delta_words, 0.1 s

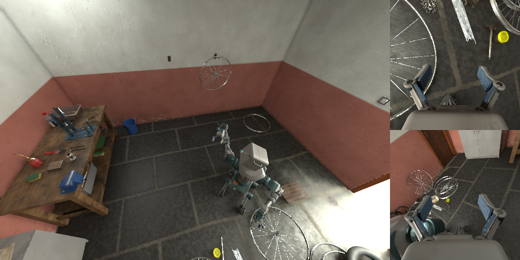R 275 1130 925, -46 34 -82, -73 37 57, 96. L 748 1851 256, -22 82 -53, -97 -24 3, 96. Base. Camera 2141, 2 71 70, 100 -3 0

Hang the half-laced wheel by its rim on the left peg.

R right 0 L right 18 down 48 away 21 tipaway 1 cw 2 tipright 7 B500500500
